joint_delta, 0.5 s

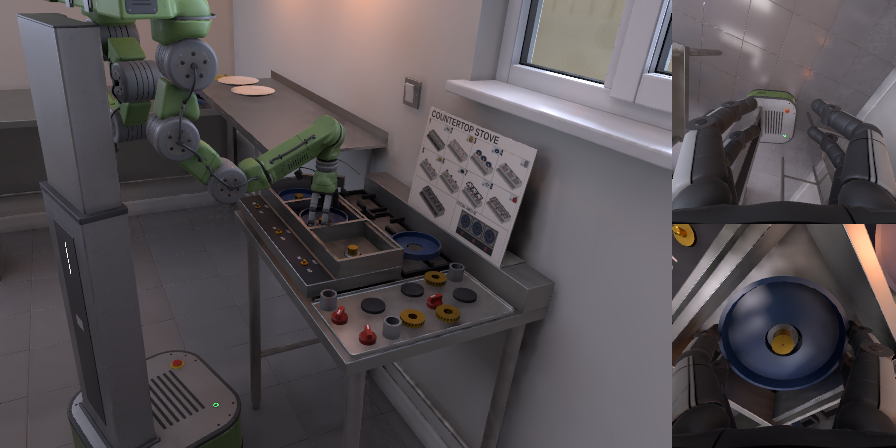R joints 13 -14 45 84 116 152 69, 438 -279 69, 0 0 -100, 83 56 0, 126, tips 18 -73 146, 18 72 146, -18 72 147, -18 -72 146. L joints 88 -59 84 86 122 145 -142, 90 453 121, 0 0 -100, 100 6 0, 60, tips 18 38 147, 18 -38 146, -18 -38 146, -18 38 146. Torso joints 752. Base. Camera -521 -1318 728, 63 65 -43, 73 -68 5

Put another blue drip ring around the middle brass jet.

R501503490504507492506488t500512503i500474506m500472506r500532506 L500500500500500500500501t500500500i500499501m500499501r500501501 B500500500
